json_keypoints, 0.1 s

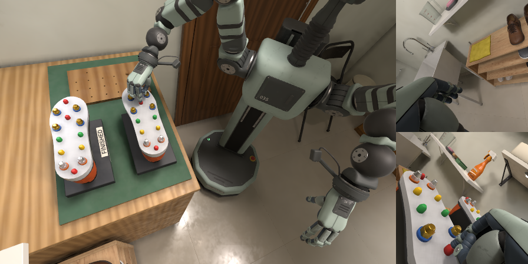R 380 -437 194, 32 7 -95, 94 -12 31, 0, tips 18 37 68, 15 41 105, 5 37 63, -9 34 56. L 545 137 249, 0 0 -100, -100 0 0, 81, tips 13 10 103, 18 -89 104, 3 -89 105, -11 -90 102. Base. Camera 750 -158 737, -53 -8 -84, -38 91 15
{"right": {"points": [342.3, -446.1, 307.4, 370.8, -436.2, 190.9, 389.7, -438.5, 197.0], "thumb": [17.7, 36.8, 67.7], "index": [14.7, 41.0, 104.9], "middle": [4.9, 36.6, 62.6], "ring": [-8.7, 33.5, 55.6]}, "left": {"points": [544.7, 137.5, 368.9, 494.3, 137.4, 248.9, 594.9, 137.4, 248.8], "thumb": [12.6, 10.3, 103.3], "index": [17.8, -89.0, 104.3], "middle": [3.3, -89.5, 105.3], "ring": [-10.6, -90.1, 102.1]}, "base": [0.0, 0.0, 0.000]}

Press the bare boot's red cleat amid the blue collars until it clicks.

{"right": {"points": [345.1, -447.9, 314.6, 371.8, -437.3, 197.7, 390.7, -439.7, 203.5], "thumb": [18.3, 37.0, 68.2], "index": [14.7, 36.0, 102.9], "middle": [5.7, 37.0, 62.6], "ring": [-8.7, 33.5, 55.5]}, "left": {"points": [546.5, 135.4, 368.8, 496.1, 135.5, 248.8, 596.7, 135.5, 248.7]}}
